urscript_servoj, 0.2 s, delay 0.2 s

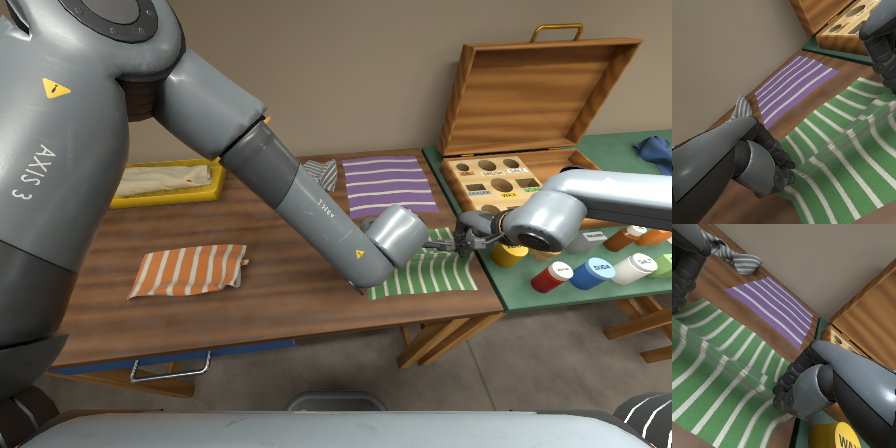R joints 96 101 -120 122 -115 33 -133, 452 -290 908, -8 -1 -100, 99 11 -8, 0, tips 15 37 124, 24 48 124, 6 50 124, -13 47 121. L joints 115 22 -116 120 62 -62 138, 433 -97 912, -8 -1 -100, -99 -10 8, 0, tips 16 -37 123, 24 -50 125, 6 -49 124, -13 -47 121. Torso joints 668. Base. Head 0 52. Camera 125 0 1416, 62 0 -79, 0 -100 0
servoj([1.6773, 1.7658, -2.0945, 2.1328, -2.0034, 0.5753, -2.3202]) # right
rq_move(255) # right
set_thumb([0.015, 0.037, 0.124]) # right
set_index([0.024, 0.048, 0.124]) # right
set_middle([0.006, 0.050, 0.124]) # right
set_ring([-0.013, 0.047, 0.121]) # right
servoj([2.0116, 0.3783, -2.0292, 2.0987, 1.0787, -1.0754, 2.4097]) # left
rq_move(255) # left
set_thumb([0.016, -0.037, 0.123]) # left
set_index([0.024, -0.050, 0.125]) # left
set_middle([0.006, -0.049, 0.124]) # left
set_ring([-0.013, -0.047, 0.121]) # left
set_torso([0.668])
set_base([0.000, 0.000, 0.0000])
set_head([0.0022, 0.9074])

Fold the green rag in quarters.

servoj([1.7094, 1.7782, -2.0836, 2.1238, -1.8768, 0.6460, -2.4409]) # right
set_thumb([0.021, 0.068, 0.110]) # right
set_index([0.022, 0.032, 0.116]) # right
set_middle([0.006, 0.042, 0.120]) # right
set_ring([-0.013, 0.048, 0.120]) # right
servoj([2.0252, 0.4228, -1.9940, 2.1130, 1.1613, -1.0584, 2.3352]) # left
set_thumb([0.020, -0.065, 0.111]) # left
set_index([0.023, -0.032, 0.117]) # left
set_middle([0.006, -0.041, 0.120]) # left
set_ring([-0.012, -0.047, 0.121]) # left
set_base([0.000, 0.000, 0.0002])
set_head([0.0044, 0.9065])
